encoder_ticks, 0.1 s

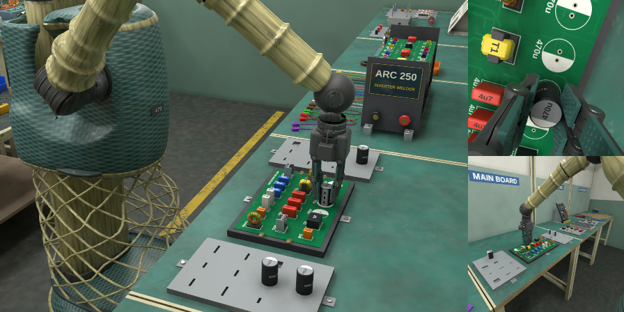R joints 139 9 16 94 -23 -50 104, 799 -157 42, 0 0 -100, 99 14 0, 27. Torso joints 454. Base. Camera 1155 -1192 639, -45 78 -43, 87 50 0
3632,2146,2233,3117,1791,1482,3233,27,454,0,0,2048

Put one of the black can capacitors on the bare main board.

3631,2146,2232,3117,1791,1482,3233,39,454,0,0,2048
